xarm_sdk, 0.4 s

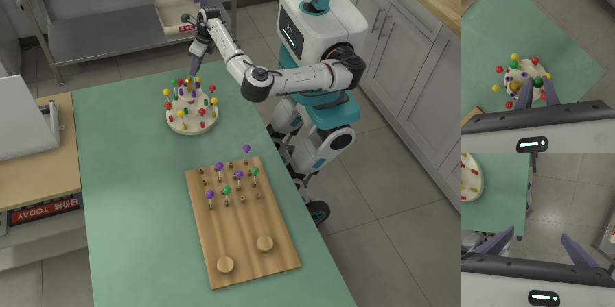R 370 -420 232, 0 0 -100, 0 -100 0, 128. L 475 -90 192, 22 -21 -95, -61 -79 3, 25. Base. Camera 676 1048 1148, -18 -59 -79, -96 29 0
right.set_servo_cartesian([370.1, -420.1, 231.6, -180.0, 0.0, 0.0])
right.set_gripper_position(850)
left.set_servo_cartesian([475.1, -90.4, 192.0, 178.0, -17.4, -37.3])
left.set_gripper_position(168)
base.move(0.0, 0.0, 0.0)

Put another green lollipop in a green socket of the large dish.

right.set_servo_cartesian([370.1, -420.2, 231.8, -180.0, 0.0, 0.0])
left.set_servo_cartesian([475.7, -91.3, 176.2, 177.5, -16.8, -37.7])
left.set_gripper_position(126)
